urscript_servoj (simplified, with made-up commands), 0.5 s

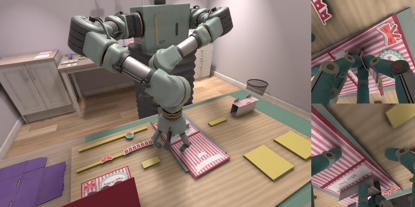R joints 95 38 -122 84 -92 78 -3, 511 -251 42, -17 10 -98, -93 -33 13, 76, tips 0 -46 147, 40 23 147, -40 23 146. L joints 93 -22 -113 75 -114 78 -105, 427 -218 60, 17 -4 -98, -98 2 -18, 2, tips 0 10 146, 7 -4 146, -7 -4 146. Torso joints 387. Base. Camera 850 -472 459, -76 37 -53, 47 88 -6
right: servoj([1.6599, 0.6591, -2.1254, 1.4616, -1.6049, 1.3560, -0.0571])
right: rq_move(119)
right: set_thumb([0.000, -0.046, 0.147])
right: set_index([0.040, 0.023, 0.147])
right: set_middle([-0.040, 0.023, 0.146])
left: servoj([1.6251, -0.3812, -1.9772, 1.3076, -1.9854, 1.3553, -1.8250])
left: rq_move(252)
left: set_thumb([0.000, 0.010, 0.146])
left: set_index([0.007, -0.004, 0.146])
left: set_middle([-0.007, -0.004, 0.146])
set_torso([0.387])
set_base([0.000, 0.000, 0.0000])

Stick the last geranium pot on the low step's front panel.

right: servoj([1.6576, 0.6586, -2.1248, 1.4624, -1.6040, 1.3543, -0.0558])
right: set_middle([-0.040, 0.023, 0.147])
left: servoj([1.6314, -0.3923, -2.0073, 1.3806, -2.1566, 1.3621, -1.6794])
left: rq_move(255)
left: set_thumb([0.000, 0.009, 0.146])
left: set_index([0.007, -0.003, 0.145])
set_base([0.000, 0.000, 0.0004])
